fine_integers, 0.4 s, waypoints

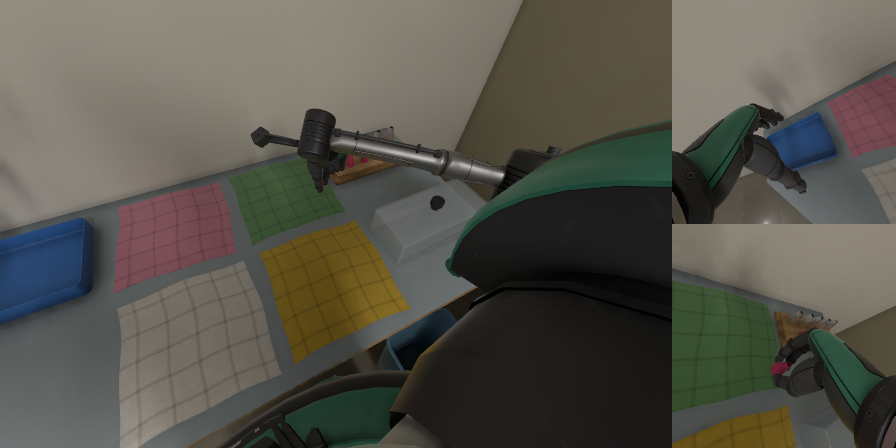R 487 -304 95, -1 -1 -100, 72 -69 0, 12, tips 15 32 125, 25 62 126, 6 58 125, -10 43 56, -22 42 51. L 545 241 324, 0 0 -100, -100 0 0, 96, tips 15 12 123, 21 -106 124, 4 -106 125, -13 -107 122, -28 -104 102. Base. Head -36 49. Camera 91 -45 535, 49 -38 -78, -58 -81 4
48669,-30420,9474,28867,12341,-134,1241,1469,3249,12471,2452,6198,12574,601,5781,12514,-1014,4290,5637,-2217,4207,5126,54544,24074,32401,22189,-22197,-29,9600,1507,1198,12309,2112,-10565,12424,395,-10619,12530,-1257,-10691,12154,-2810,-10440,10221,0,0,0,-6208,8484

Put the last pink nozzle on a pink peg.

48299,-39081,10062,29581,10542,-144,3,1590,4240,12190,2278,5594,12429,652,5528,12361,-1004,4283,5633,-2182,4208,5147,54581,24029,32402,22215,-22215,0,9600,1506,1198,12309,2112,-10565,12424,395,-10619,12530,-1257,-10691,12154,-2810,-10440,10221,-66,57,5,-6206,8483
